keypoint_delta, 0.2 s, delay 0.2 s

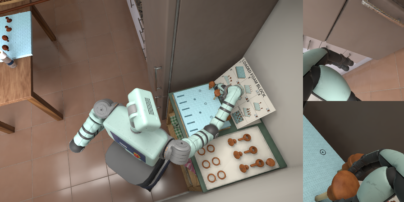R 430 1225 626, 0 100 0, -34 0 94, 46, tips 13 9 104, 20 68 105, 6 68 105. L -383 1524 558, -14 94 30, -63 16 -76, 81, tips 13 10 103, 18 -89 104, 3 -90 105. Base. Camera 2216, -3 91 42, 100 3 0

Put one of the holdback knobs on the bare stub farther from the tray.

R499502501495499513505500485t501518498i499492499m500491499 L500500499500500501500499501 B500500500
